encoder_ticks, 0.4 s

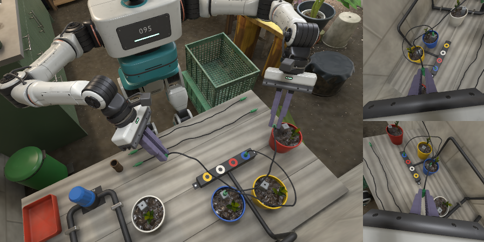R joints 100 38 -83 91 -90 74 -4, 592 -111 246, 40 32 -86, 81 -56 17, 11. L joints 98 48 -82 77 -85 74 -22, 641 257 246, 42 -30 -86, -75 -64 -15, 11. Torso joints 309. Camera 845 -121 804, -51 16 -84, 39 92 -6
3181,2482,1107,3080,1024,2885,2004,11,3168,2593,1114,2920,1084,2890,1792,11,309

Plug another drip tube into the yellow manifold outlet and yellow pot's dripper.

3101,2512,1124,3168,911,2681,2152,0,3083,2601,1146,2914,1105,2674,1810,0,310
